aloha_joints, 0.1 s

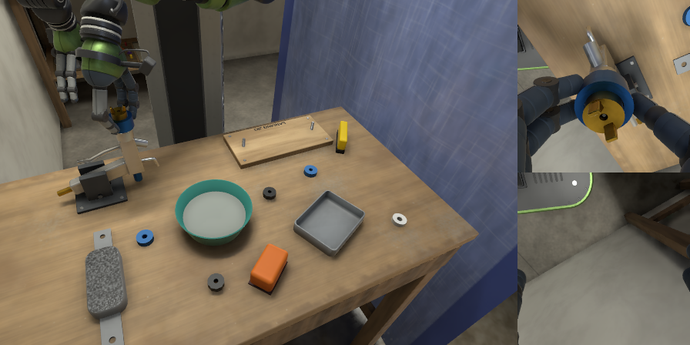R joints 0 -42 122 0 -110 0, 156 -221 106, 18 0 -98, 98 0 18, 126, tips 0 -75 146, 12 74 147, -12 74 147. L joints -46 -4 107 -23 -71 -143, 394 -45 179, -1 0 -100, 98 -18 -1, 34, tips 0 28 144, 12 -24 146, -12 -24 146. Torso joints 816. Camera 923 180 563, -71 6 -70, 3 100 6
[-0.801, -0.072, 1.875, -0.405, -1.238, -2.500, 0.27, 0.000, 0.028, 0.144, 0.012, -0.024, 0.146, -0.012, -0.024, 0.146, -0.005, -0.741, 2.136, 0.002, -1.915, 0.007, 1.00, 0.000, -0.075, 0.146, 0.012, 0.074, 0.147, -0.012, 0.074, 0.147, 0.816]

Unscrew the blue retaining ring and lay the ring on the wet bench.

[-0.828, -0.047, 1.851, -0.515, -1.337, -2.295, 0.15, 0.000, -0.002, 0.132, 0.012, -0.001, 0.137, -0.012, 0.000, 0.137, -0.006, -0.741, 2.135, 0.002, -1.915, 0.007, 1.00, 0.000, -0.075, 0.146, 0.012, 0.074, 0.147, -0.012, 0.074, 0.147, 0.816]
